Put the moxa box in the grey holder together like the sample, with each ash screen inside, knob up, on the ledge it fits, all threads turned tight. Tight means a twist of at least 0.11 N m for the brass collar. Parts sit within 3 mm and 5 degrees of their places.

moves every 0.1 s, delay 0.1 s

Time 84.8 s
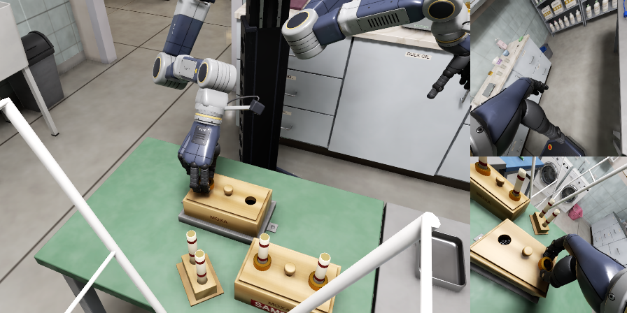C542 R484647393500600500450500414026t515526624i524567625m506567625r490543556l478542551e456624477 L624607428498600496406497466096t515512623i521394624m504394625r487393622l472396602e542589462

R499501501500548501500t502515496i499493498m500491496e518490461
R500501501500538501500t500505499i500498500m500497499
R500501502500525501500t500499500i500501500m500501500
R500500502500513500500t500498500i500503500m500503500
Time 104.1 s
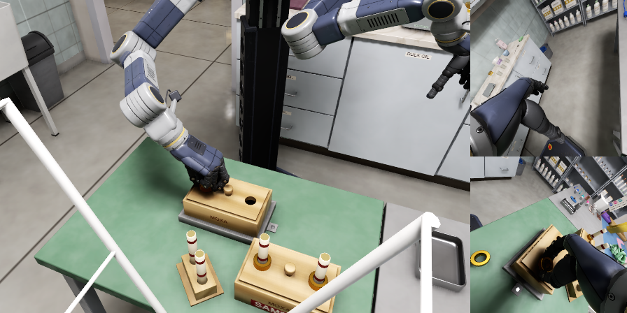C542 R484649393500600500593500464026t514525624i524566626m507566626r490540561l479540555e433607471 L624607428498600496406497466096t515512623i521394624m504394625r487393622l472396602e542589462

R501500501500551500500l500500498
R501499501500550500500t503521494r500501497l500500498
R502499501500550500500
R502499501500551500500r500501498l500501498
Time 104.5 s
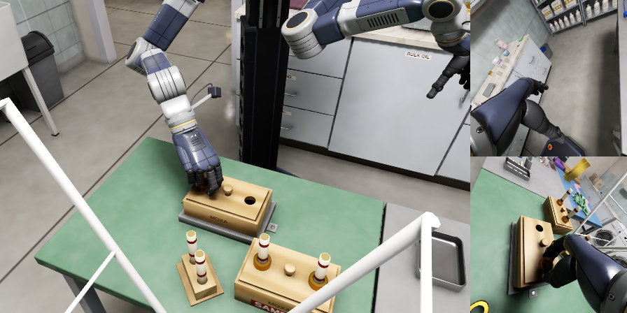C542 R484649393500600500543500410026t514525624i524565625m506566625r490541558l479540553e440618484 L624607428498600496406497466096t515512623i521394624m504394625r487393622l472396602e542589462

R501499501500551501500
R501499501500550501500e528512491
R501500502500550501500r499501499l500501499
R500500502500551501500e519499469
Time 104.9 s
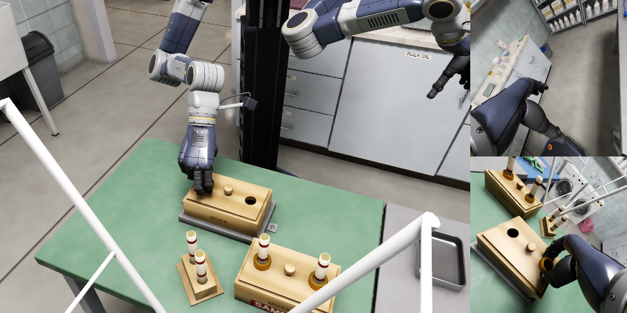C542 R484649393500600500469500405026t514525624i524565626m505566625r490541557l478541552e453624482 L624607428498600496406497466096t515512623i521394624m504394625r487393622l472396602e542589463

R500500501500551501500
R501499501500550501500t503517496i499492498m500492497r500501499
R502499501501539501500t501506499i499497499m500497499r501500500
R502499501501525501500t500499500i500501500m500501500
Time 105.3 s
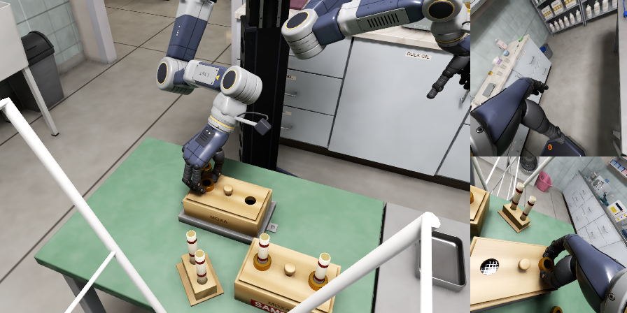C542 R484649393500600499416499446026t514525624i524566626m506566625r490542556l478541551e461622467 L624607428498600496406497466096t515512623i521394624m504394625r487393622l472396602e542589463

R501499502501513500500t500498500i500502500m500502500r500499501
Rt501497500i500503500m500503500
Rt501496500i500504500m500503500
Rt501494500i500508500m500506500r500499502l500499501
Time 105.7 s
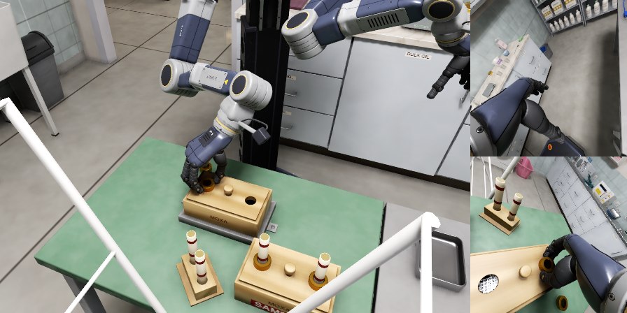C542 R484649393500600500410500456033t514522624i524569626m506570626r490541557l478541551e463621465 L624607428498600496406497466096t515512623i521394624m504394625r487393622l472396602e542589463

Rt501497500i500506500r500499506l501498505
Rl500499504
Rm501501500l500499503
R500497501500497500500r500500502l500500502e495498499
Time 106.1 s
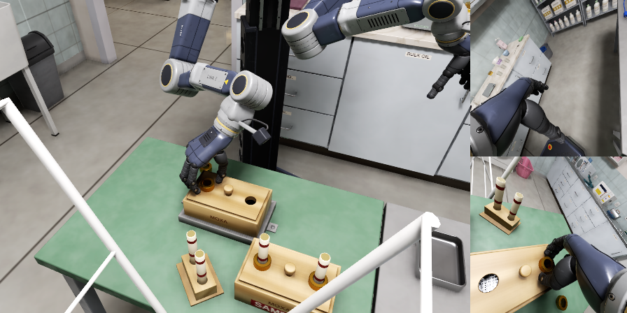C542 R484649393500600500410500456041t515519624i524575626m506575626r490540563l478540555e463621465 L624607428498600496406497466096t515512623i521394624m504394625r487393622l472396602e542589463

R500493502500489500500r500500502
R500492502500478500500r500500502
R500495502500463500500r500500502l500500502
R500498501500453500500r500500502e480508535
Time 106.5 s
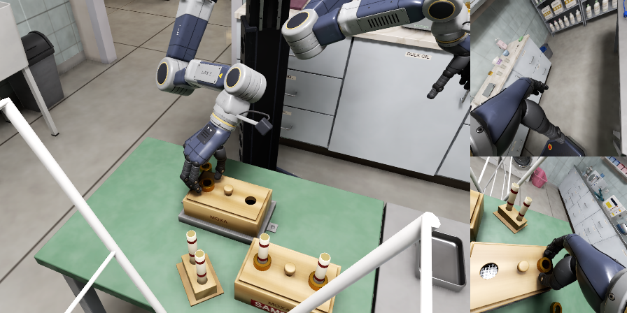C542 R484646393500600500430500429041t515519624i524575626m507575626r490540565l478539557e458622471 L624607428498600496406497466096t515512623i521394624m504394625r487393622l472396602e542589463

R501499501500450500500
R501499501500450500500l501500501e480501529
R501499501499450500500l501500501
R500499501499450500500e471488511
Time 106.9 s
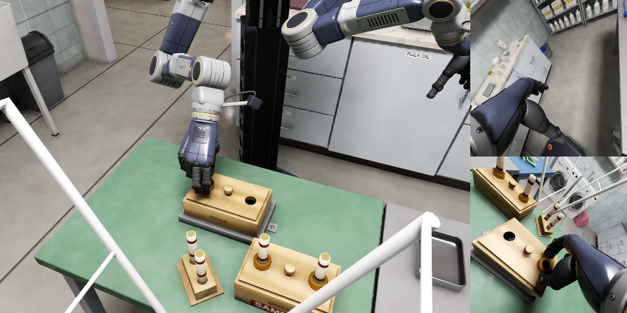C542 R484646393499600500497500400041t515519624i524575626m507575626r490540566l479539559e449623483 L624607428498600496406497466096t515512623i521394624m504394625r487393622l472396602e542589462

R500499501500449500500
R499500501501449499500
R499500501500450499500
R499499500500450499500
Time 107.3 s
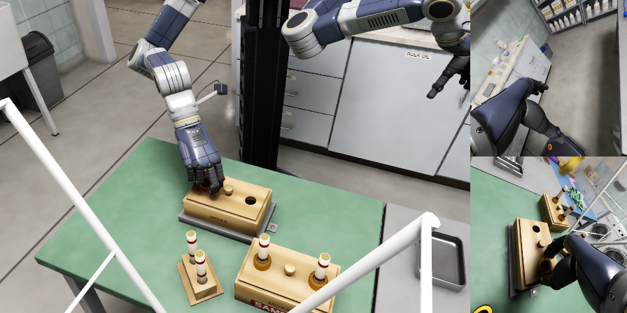C542 R484647393499600500560501420041t515519624i524575626m507575626r490540566l479539559e438616482 L624607428498600496406497466096t515512623i521394624m504394625r487393622l472396602e542589462

R501498500501450499500
R501498500501449499500
R501498501500449499500
R502498501500449500500
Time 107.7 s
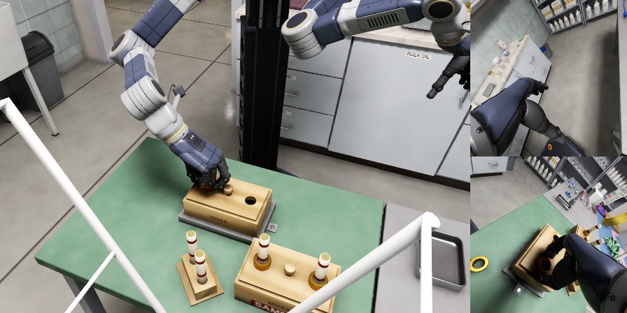C542 R484646393500600500600500492041t515519624i524575626m507574626r490540566l479539559e433602464 L624607428498600496406497466096t515512623i521394624m504394625r487393622l472396602e542589462

R502499501500450500500e516471453
R501500501500456500500
R500504501500468500500
R501506501500481500500t500505500i499494500m500494500
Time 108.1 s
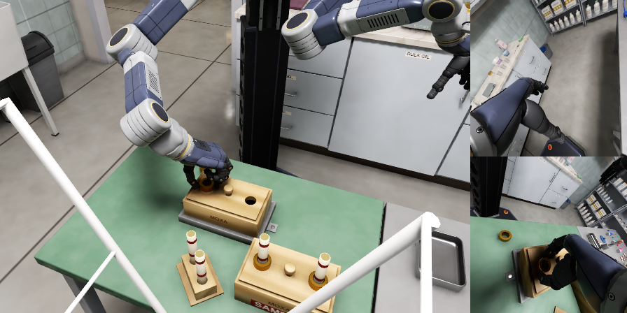C542 R484647393500600500587500549041t515519624i524575626m507575626r490540566l479539559e439594450 L624607428498600496406497466096t515512623i521394624m504394625r487393622l472396602e542589462

R500504501
R500502502t500505500i500494500m500494500
Rt500504500i500493500m500494500
Rt500499500i500494500m500494500
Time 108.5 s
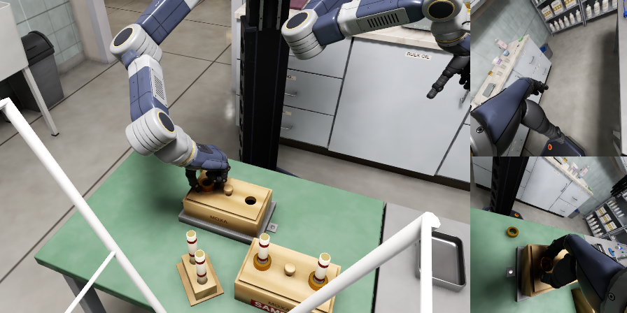C542 R484649393500600500581500559030t515523624i524568626m507568626r490540566l479539559e442592446 L624607428498600496406497466096t515512623i521394624m504394625r487393622l472396602e542589463

Ri500493500m500499500
R500500501500503500500t501505499i500497499m500497499
R500500500500511500500t501515497i499495498m500495498r500501498l500500499
R500501500499523501500t502522494i498492497m499491496r500500497l500500497
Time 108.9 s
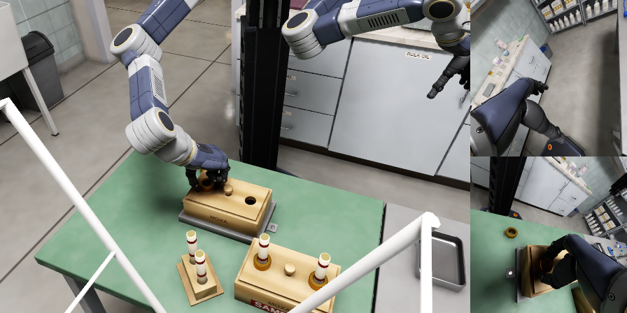C542 R484649393500600500583500556029t515522624i524565626m507567626r490540566l479539559e442593447 L624607428498600496406497466096t515512623i521394624m504394625r487393622l472396602e542589462

R500500501499537501500t502522494i498490497m499490496e482517531
R500500501500547500500r500500497
R501500501500550500500m500490496r500500497l501501498
R501500501499551500500t504520495l501501498e491526544
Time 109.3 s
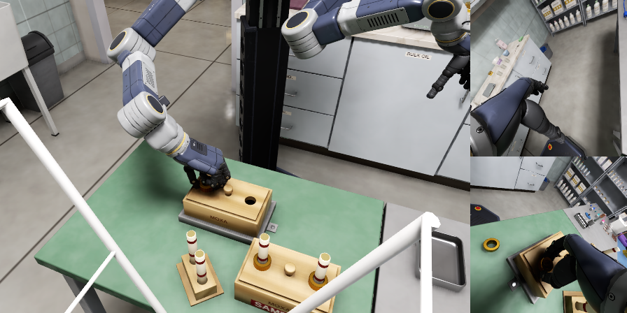C542 R484649393499600501600501492026t513525624i524565625m506566625r490540562l479540556e434603464 L624607428498600496406497466096t515512623i521394624m504394625r487393622l472396602e542589463

R501500501499551500500r500500497l501501498
R501500501500551500500t505520495r500500497l500500498
R501500501500550500500
R501500502499550501500t505521494i498490497r500501497l500500498
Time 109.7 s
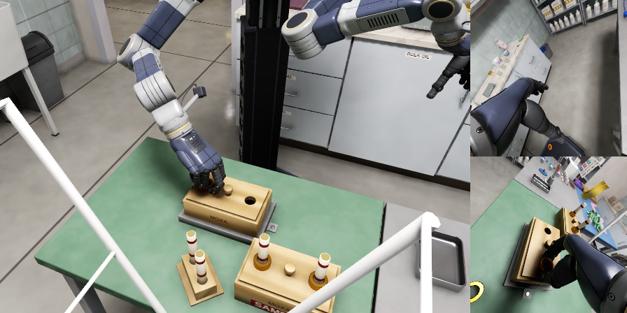C542 R484649393500600500573500432026t513525624i524565625m506566625r491540559l479540554e434611477 L624607428498600496406497466096t515512623i521394624m504394625r487393622l472396602e542589462

R501500502499551501500
R501500501500551501500
R501500501500551500500r499501499l500501499e531515495
R501500501500551501500
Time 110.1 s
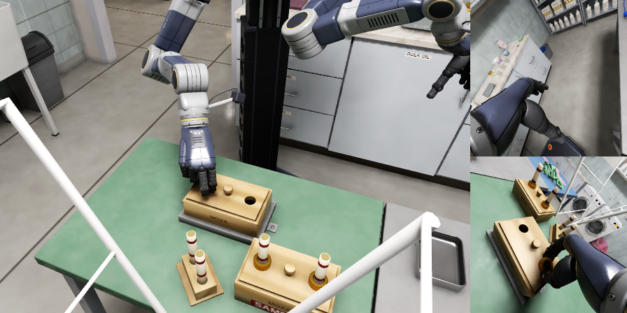C542 R484649393500600500507500400026t514525624i524565625m506566625r491541557l479541552e446622485 L624607428498600496406497466096t515512623i521394624m504394625r487393622l472396602e542589462

R501500501500551501500
R501500502500551501500r500502499e519497465
R501500502500551501500
R501500501500545501500t504511498i499494499m500494498r500501500
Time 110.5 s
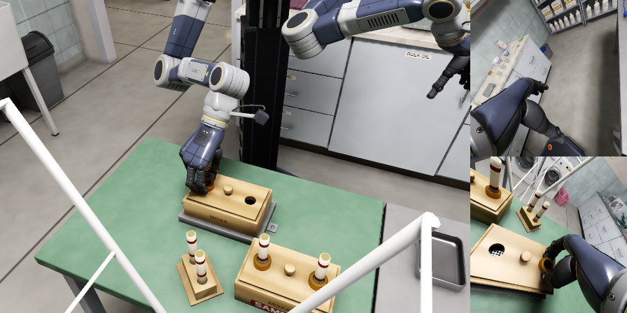C542 R484649393500600499429500430026t511525624i524565625m507567625r490543556l478542551e458623472 L624607428498600496406497466096t515512623i521394624m504394625r487393622l472396602e542589462

R501500501501532501500t503501500i500499500m500499500r500499500
R501500502501519500500t504498500i500502500m499500500
Rt505497500i500504500m499502500r500499500
R500500503500502500500t502497500i500505500m499503500
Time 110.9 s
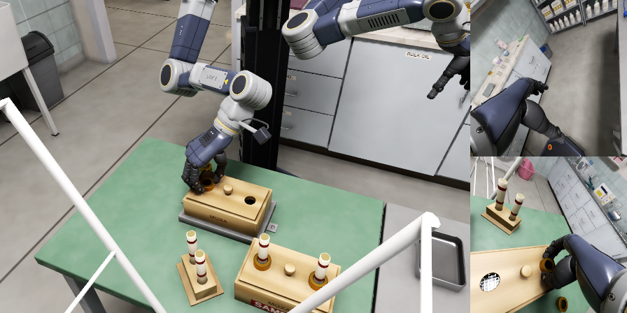C542 R484649393500600499410499456030t513523624i524566626m506569626r490542556l478541551e463621465 L625607428498600496406497466096t515512623i521394624m504394625r487393622l472396602e542589463

Rt501494500i500509500m500507500r500499502l500499501
R500500502501497500500t501496501i499509500m500507500r500499504l500499503
R500499500501489500500i499506500m500506500l500499503e492499504
R500499500500481500500m500504500r500499507l501499506
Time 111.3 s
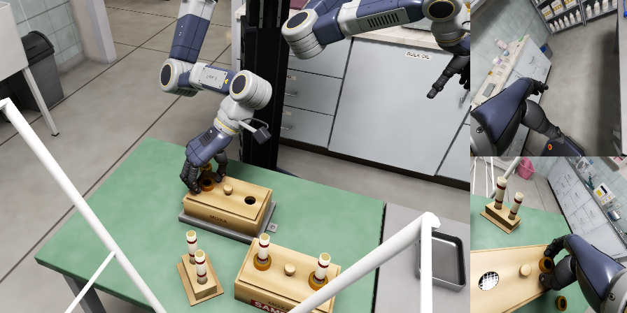C542 R484649393500600500414500450043t514518624i524575626m506576625r490541560l478540554e461621466 L624607428498600496406497466096t515512623i521394624m504394625r487393622l472396602e542589463

R500499501500473500500t501501500m500501500
R501499502500468500500i500499500m500499500
R500499502499467500500m500498500r500500502l500500502e486506526
R500499501499469500500t501506500i500495500m500495500
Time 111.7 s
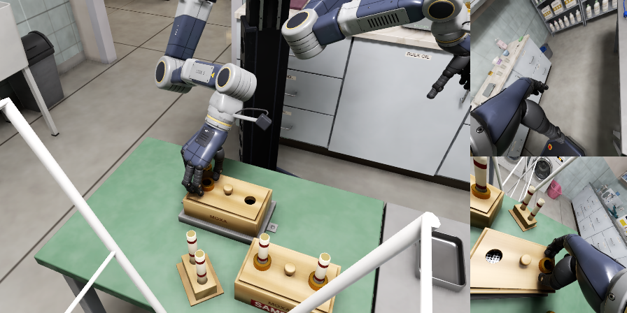C542 R484649393500600500444500417042t515519625i523575626m506576625r490540565l479540558e456624476 L624607428498600496406497466096t515512623i521394624m504394625r487393622l472396602e542589463

R500499501500475500500t500505500i500495500m500495500
R501499501500484500500t500505500i500494500m500495500
R501499500500493500500t500500499i500494500m500495500
Rt500499500i500494500m500495500
